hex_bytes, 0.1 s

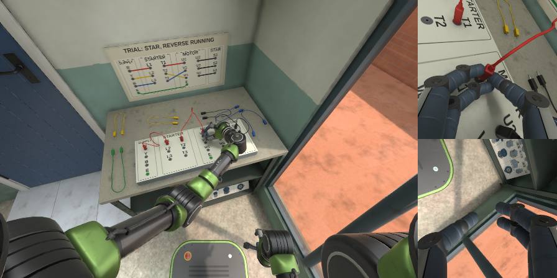R 220 856 89, 6 90 43, 16 -43 89, 24, tips 0 -21 145, 12 20 147, -12 20 146. L -20 697 575, -72 58 38, 19 -36 91, 0, tips 0 10 144, 12 -12 145, -12 3 142. Base. Head 0 53. Camera 1551, 0 80 60, 100 0 0

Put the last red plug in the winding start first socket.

800800800800800800CF58008008008008008008008008007E17F3815800800800FFF800800800800800800800800800800800800800800
